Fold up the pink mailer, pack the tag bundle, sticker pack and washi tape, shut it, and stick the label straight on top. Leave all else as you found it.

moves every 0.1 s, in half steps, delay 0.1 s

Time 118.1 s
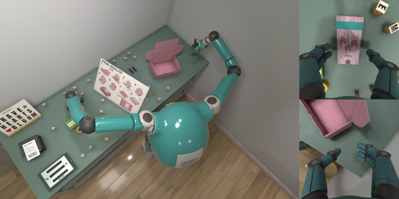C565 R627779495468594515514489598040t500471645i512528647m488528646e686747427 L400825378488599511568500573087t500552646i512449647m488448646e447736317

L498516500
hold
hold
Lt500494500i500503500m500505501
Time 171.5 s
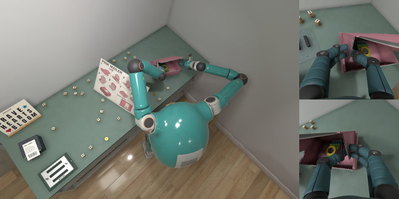C565 R604800480454564561586517548000t500492644i512506643m488509646e700753415 L554799462499564577597483515000t500506644i512491645m488488645e506709397

Rt500509495i500494498m500497498 L498510498m500500501
Rm500498499 Lt500488494m500499500
Ri500494499 L498508500t500489494i500510497m500505497
R500504502i500495499m500499500 Lt500492496i500507498m500504498
Lt500497499i500503499m500501500
Rt500509496 Lt500501500i500499500m500498501
Lt500502500i500498500m500496501
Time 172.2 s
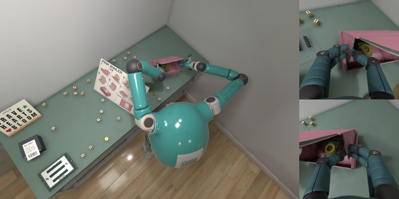C565 R605801480453565560585514550000t500491644i512506643m488509645e700753414 L554800462500565576598485513000t500508645i512491645m488489645e504710397

Lt500503500i500496501m500495501
Rt500510495i500494499m500497499 Lt500504499i500495500m500494500
Lt500509500i500492501m500494501
Li500495501m500498501
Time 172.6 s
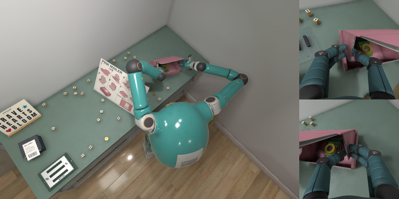C565 R605801480453565560585515550000t500491644i512506643m488509645e700753414 L554801462500565576598485513009t500512645i512487645m488484646e504711397

Lm500499501
hold
L500498498t500501500i500499500
L504490487
L509480477500498500500
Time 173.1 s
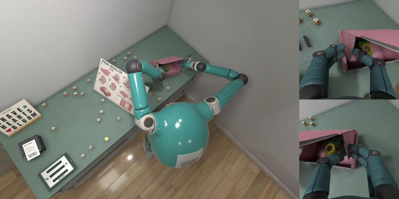C565 R605801480453565560585514550000t500491644i512506643m488508645e700753414 L554801462500565576598486513019t500518645i512483646m488482647e504710397

L507472467
L501470462496498499500
R500504502 L475478463487498496500e453484470
L447488467479498493500e420496461
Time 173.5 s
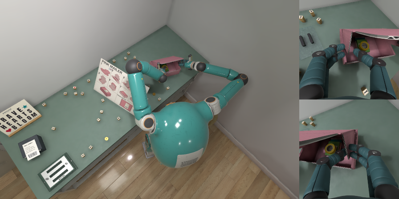C565 R605801480453565560585515550000t500491644i512506643m488508645e700753414 L555795455499566575598485514020t500519645i512482646m488482647e503706393

L431496469477500491500e403508453
L434496473476498489500t500503500i500497500m500497500e412508450
L447486481481482476500e433504451
L466472489485462464500t500505500i500496500m500496500
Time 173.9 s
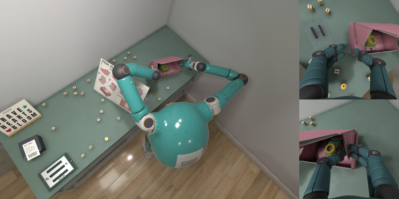C565 R605801480453565560585514550000t500491644i512506644m488508645e700752414 L542793448503577563597482518021t500519645i512481646m488482647e484706384

Rt500511494i500495499m500499499 L489458495488452457500i500496500m500496500
L504444501490450455500t500504500i500496500m500496500
L519438505490448455500t500504500i500496500m500496500e497484480
L532436510488448455500t500504500i500496500m500496500e511480490
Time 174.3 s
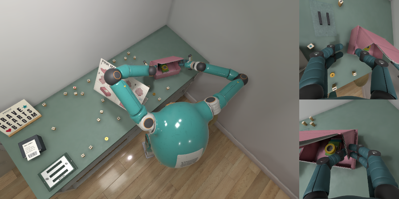C565 R605801480453565560585515550000t500491644i512506644m488509645e700753414 L538784446509582557575457550030t500524645i512477646m488477647e476706375

L548440513486448458500t500505500i500495500m500495500e525480507
L561446518484448458500m500496500e539480519
L574456522479446463500t500505500i500495500m500495500e559480532
L582468525475448467500i500496500m500496500e577484544
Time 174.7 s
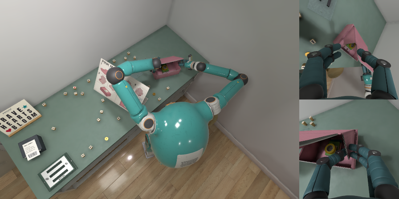C565 R605801480453565561585514550000t500491644i512506644m488509645e700753414 L548771448514584553532445577041t500530645i512472646m488472647e481701376

L593482530474448473500t500506500i500494500m500494500
L599496533473450480500t500504500i500496500m500496500
L598520535474454485500t500504500i500495500m500495500
L590534536476458489500t500503500
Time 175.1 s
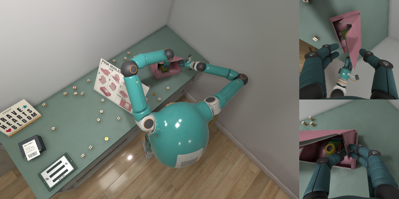C565 R605801480454565561585514550000t500491644i512506644m488509645e700753414 L568767454513590541487461591052t500535645i512466646m488466647e501699387

L562546538483470492500
L527552537489482495500t500496500i500504500m500505500
L501554534495490497500m500505500
L491552534t500495500i500505500m500505500
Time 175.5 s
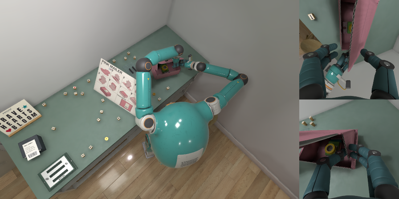C565 R605801480453565560585514550000t500491644i512506644m488509645e700753414 L582776461510595530463475590056t500537645i512464646m488464647e518707398

L490546532t500498500i500502500
L491538525t500493499i500505499m500505499
L492524515t500498500i500502500m500502500
Lt500501500m500499500
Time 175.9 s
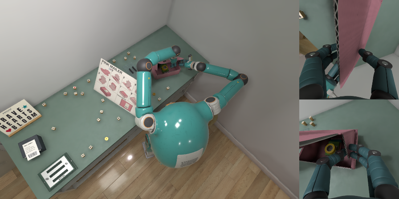C565 R605801480453565560585514550000t500491644i512506644m488509645e700753414 L581787468511595530462476589045t500531645i512469646m488470647e519715402

Lt500503501i500499501m500498500
Lm500499500
Rt500509496i500497500m500499500
Rt500503499i500499500
Rt500499500i500501500m500501500
Rt500498500i500502500m500502500
Rt500497500i500504501m500504500
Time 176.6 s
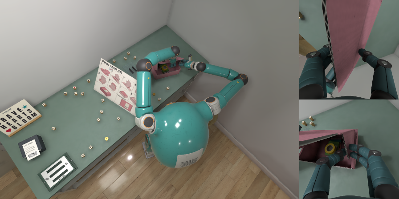C565 R605801480454565560585514550001t500489645i512506643m488509645e700753414 L580788469511595530462476589046t500532646i512469647m488469647e519715403

Rt500496500i500505501m500505500
Rt500494501i500508502m500506501
Ri500507502m500505501 Lt500499500
Rt500496501i500506502m500504501
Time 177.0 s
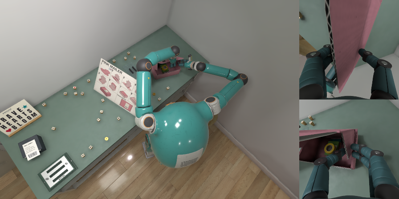C565 R605801480454565560585514550013t500484645i512513645m488515646e700753415 L580787469511595530462476589046t500532646i512469647m488469647e519715403

hold
R500498498
R505490489
R509478479500498500500i500501500
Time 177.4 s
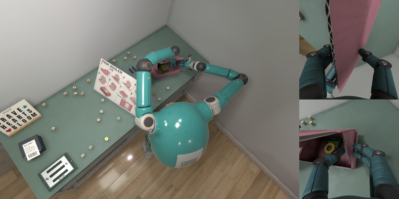C565 R605801479454565560585514550019t500481646i512517646m488517646e700753415 L580787469511595530462476589046t500532646i512469647m488469647e519715403

R514472472498496498500
R520470473495496497500 Lt500499499
R541480490487498496500
R562490512479500493500 L502502498t500502499i500497500m500497500
